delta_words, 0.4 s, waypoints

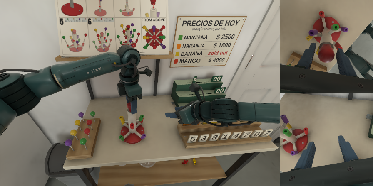R 146 365 371, -44 64 63, 82 0 58, 52. L -35 324 362, 0 100 1, 39 1 -92, 46. Base. Head -5 35. Camera 500, 0 58 82, 100 0 0

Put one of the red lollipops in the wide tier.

R left 44 up 8 near 13 cw 1 close 9 L up 13 tipaway 1 ccw 1 tipright 1 B500500500
